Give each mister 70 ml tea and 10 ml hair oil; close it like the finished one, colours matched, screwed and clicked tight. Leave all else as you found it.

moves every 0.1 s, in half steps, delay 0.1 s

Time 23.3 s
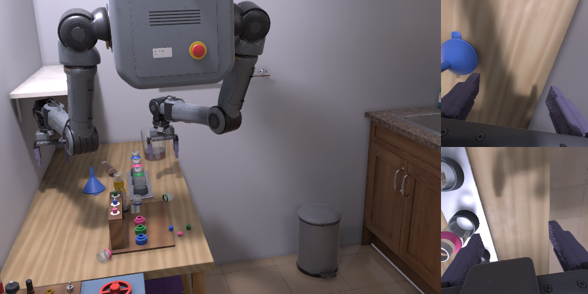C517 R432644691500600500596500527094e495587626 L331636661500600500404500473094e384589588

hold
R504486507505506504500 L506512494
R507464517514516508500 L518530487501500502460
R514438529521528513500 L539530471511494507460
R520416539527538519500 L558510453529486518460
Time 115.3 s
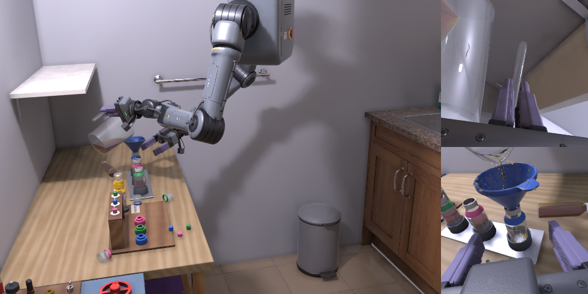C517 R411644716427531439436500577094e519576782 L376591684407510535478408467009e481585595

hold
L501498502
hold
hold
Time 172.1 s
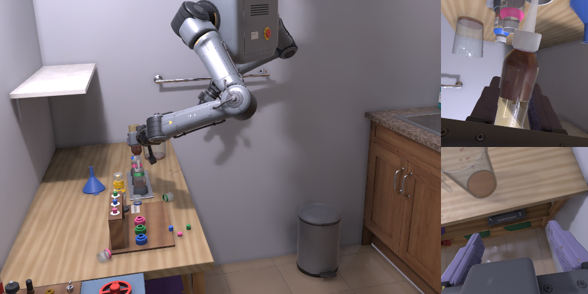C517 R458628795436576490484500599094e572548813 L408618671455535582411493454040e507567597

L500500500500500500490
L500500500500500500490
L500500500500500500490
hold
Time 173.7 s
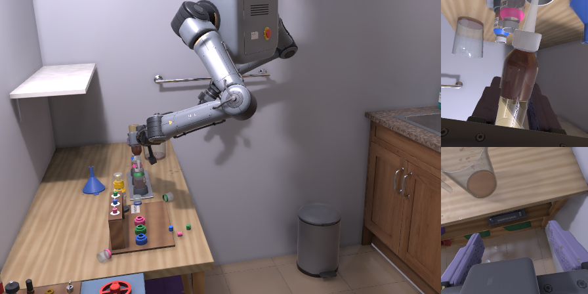C517 R458628795436576490484500599094e572548813 L408618671455535582411493454038e507567597

hold
hold
hold
hold
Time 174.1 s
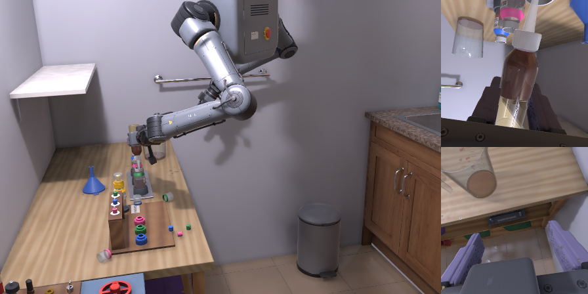C517 R458628795436576490484500599094e572548813 L408618671455535582411493454038e507567597

hold
hold
hold
hold
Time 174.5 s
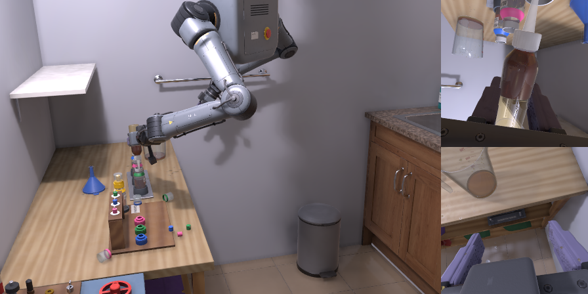C517 R458628795436576490484500599094e572548813 L408618671455535582411493454038e507567597

hold
hold
hold
hold
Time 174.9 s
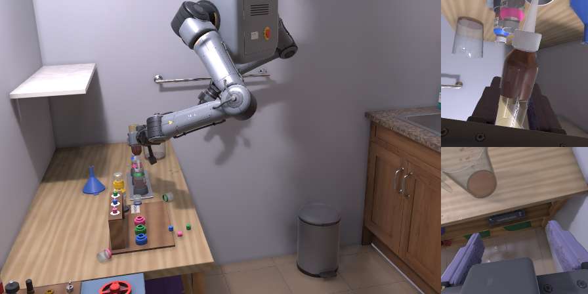C517 R458628795436576490484500599094e572548813 L408618671455535582411493454038e507567597

hold
hold
hold
hold
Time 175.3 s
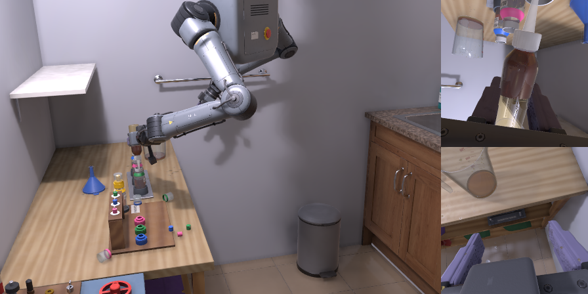C517 R458628795436576490484500599094e572548813 L408618671455535582411493454038e507567597

hold
hold
hold
hold
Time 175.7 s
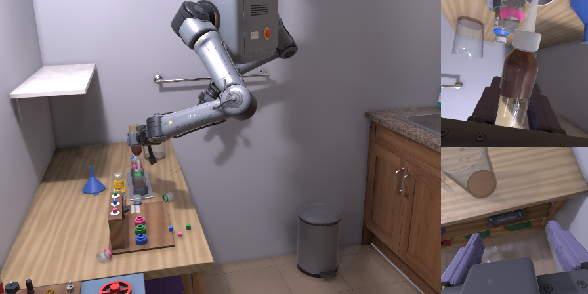C517 R458628795436576490484500599094e572548813 L408618671455535582411493454038e507567597

hold
hold
hold
hold
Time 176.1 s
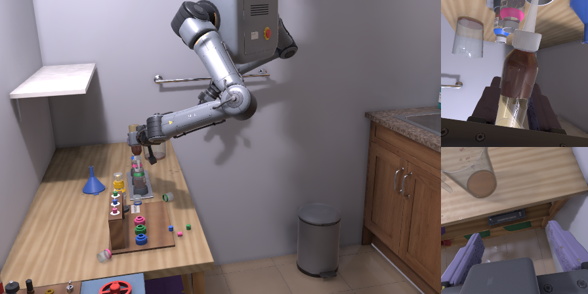C517 R458628795436576490484500599094e572548813 L408618671455535582411493454038e507567597

hold
hold
hold
hold
